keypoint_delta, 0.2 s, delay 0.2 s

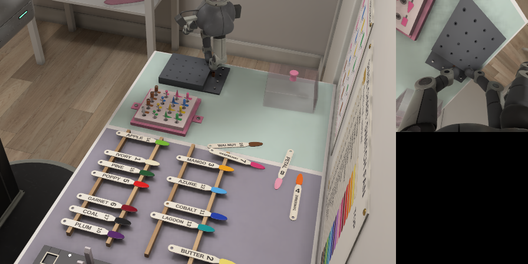R 53 691 1029, -3 100 7, -32 -8 95, 12, tips 0 -19 176, 30 124 158, 0 17 178, -30 123 158. Base. Camera 739, 2 68 73, 100 -3 0

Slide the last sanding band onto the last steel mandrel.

R501505501502501495499500504t500500500i500500501m500500500r500502498
